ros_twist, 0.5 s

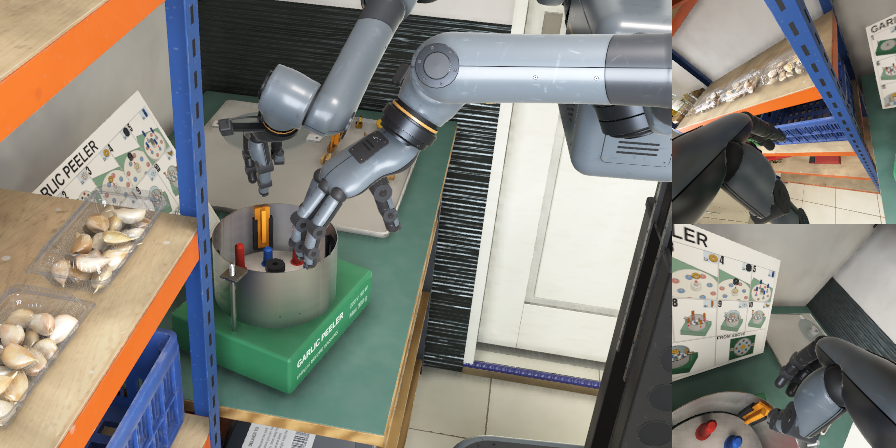R 597 72 233, 0 0 -100, 39 -92 0, 25, tips 16 26 123, 25 67 125, 6 67 124, -13 40 66. L 428 431 384, -1 -1 -100, -87 -50 1, 96, tips 17 13 122, 29 -106 123, 6 -107 125, -18 -107 121. Base. Camera 363 1302 958, 7 -84 -54, -99 -11 3

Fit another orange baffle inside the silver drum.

right_twist: {linear: {x: 0.109, y: -0.152, z: -0.005}, angular: {x: -0.05, y: -0.04, z: 0.57}}
right_gripper: {position: 0.025}
right_thumb: {thumb_x: 0.000, thumb_y: 0.000, thumb_z: 0.000}
right_index: {index_x: 0.000, index_y: 0.000, index_z: 0.000}
right_middle: {middle_x: 0.000, middle_y: 0.000, middle_z: 0.000}
right_ring: {ring_x: 0.000, ring_y: 0.000, ring_z: 0.000}
left_twist: {linear: {x: 0.000, y: 0.000, z: 0.000}, angular: {x: 0.00, y: 0.00, z: 0.00}}
left_gripper: {position: 0.096}
left_thumb: {thumb_x: 0.000, thumb_y: 0.000, thumb_z: 0.000}
left_index: {index_x: 0.000, index_y: 0.000, index_z: 0.000}
left_middle: {middle_x: 0.000, middle_y: 0.000, middle_z: 0.000}
left_ring: {ring_x: 0.000, ring_y: 0.000, ring_z: 0.000}
cmd_vel: {linear: {x: 0.000, y: 0.000}, angular: {z: 0.002}}
